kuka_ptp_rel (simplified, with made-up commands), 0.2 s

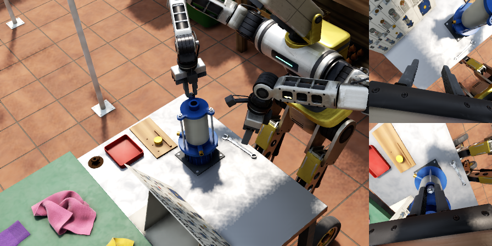R joints 136 50 -125 121 -64 79 167, 359 -205 279, 0 0 -100, -95 30 0, 18. L joints 138 42 -117 116 -59 68 11, 388 114 337, 15 -21 -97, -80 -59 0, 50. Torso joints 383. Base. Camera 1080 853 1438, -38 -59 -71, -78 62 -10

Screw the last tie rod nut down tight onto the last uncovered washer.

R: PTP_REL {A1 -0.13, A2 0.05, A3 0.17, A4 0.00, A5 -0.07, A6 0.09, A7 -0.93}
R: GRIP(27.0)
